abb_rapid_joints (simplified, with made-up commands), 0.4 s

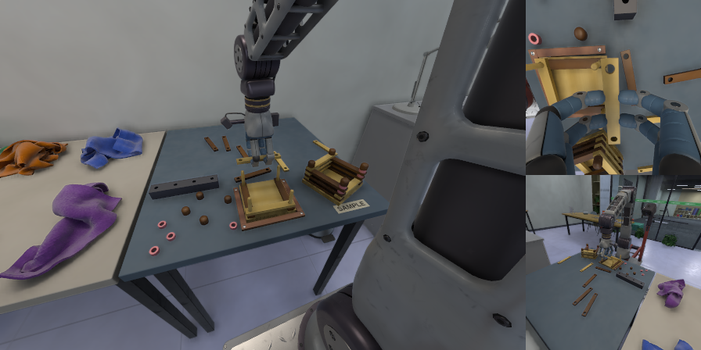R joints -4 4 116 0 60 10, 734 26 86, 0 0 -100, 99 -11 0, 14, tips 19 -17 130, 18 13 130, -18 14 130, -18 -16 130. Torso joints 192. Base. Head -20 39. Camera 330 161 375, 73 -27 -63, -34 -94 0
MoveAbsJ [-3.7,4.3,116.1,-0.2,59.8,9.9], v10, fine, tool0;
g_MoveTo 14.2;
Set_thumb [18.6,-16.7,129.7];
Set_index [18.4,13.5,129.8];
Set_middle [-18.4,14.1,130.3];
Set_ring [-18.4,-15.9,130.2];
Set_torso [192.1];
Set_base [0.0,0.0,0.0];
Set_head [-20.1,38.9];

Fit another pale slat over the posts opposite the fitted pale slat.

MoveAbsJ [-4.1,2.1,120.5,-0.3,57.5,11.4], v80, fine, tool0;
g_MoveTo 0.0;
Set_thumb [18.6,-11.3,127.3];
Set_index [18.4,4.5,125.5];
Set_middle [-18.4,4.4,125.7];
Set_ring [-18.4,-6.0,125.5];
